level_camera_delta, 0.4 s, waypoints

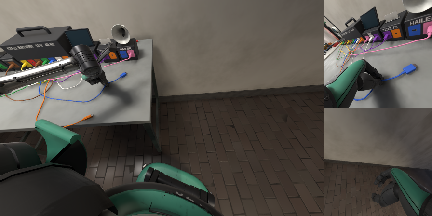R 469 23 68, -1 100 1, 59 0 81, 24, tips 15 27 124, 24 66 125, 6 66 125, -10 40 66, -21 39 59. L -307 366 390, 3 99 10, 79 4 -62, 0, tips 15 -44 125, 25 -49 125, 7 -50 126, -10 -43 56, -22 -42 51. Base. Head 21 46. Camera 383, -7 84 54, 100 8 0

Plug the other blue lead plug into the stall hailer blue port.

R500500500500500500501t500500500i500500500m500501500r500500500l500500500 L500501500500501500513t500513499i499486500m499486499r500502506l501502506 B500500500 E496500
